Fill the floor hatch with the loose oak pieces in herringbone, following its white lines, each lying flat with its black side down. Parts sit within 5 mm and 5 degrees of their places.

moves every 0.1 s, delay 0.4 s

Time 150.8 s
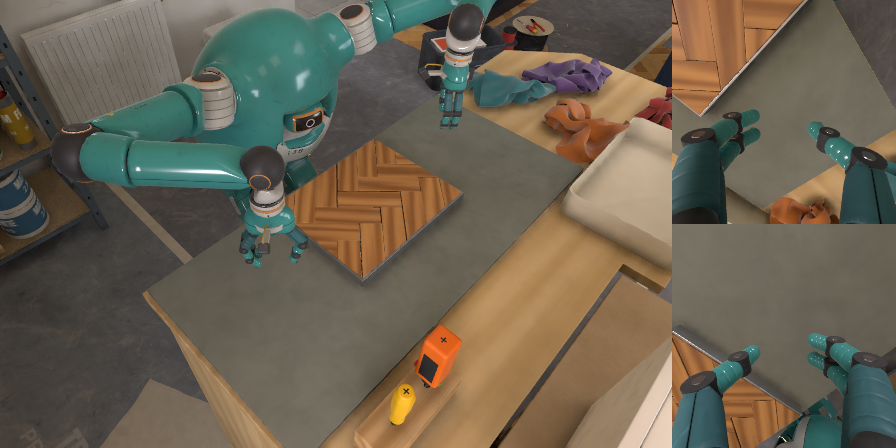C549 R472687394500600501400500500053t500465646i512534647m488534647e398628402 L569676497499600501499499600053t500535646i512466647m488466647e590626567

done
